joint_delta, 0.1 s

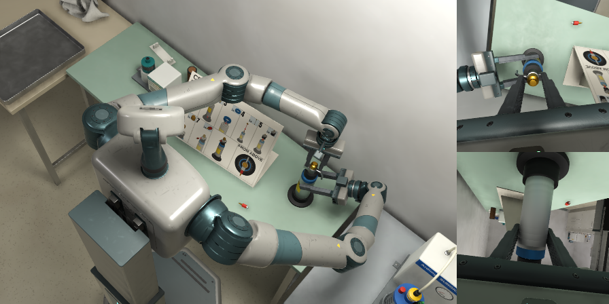R joints 51 39 -66 55 -44 88 -110, 584 -211 136, -32 89 -34, -94 -34 0, 57. L joints 84 -14 -88 63 83 -90 101, 586 -218 256, 0 0 -100, -40 92 1, 37. Torso joints 900. Base. Camera -309 -488 1761, 41 30 -86, 67 -74 7

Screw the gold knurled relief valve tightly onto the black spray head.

R501501500501499499499487 L500500501499500499632500 B500500500
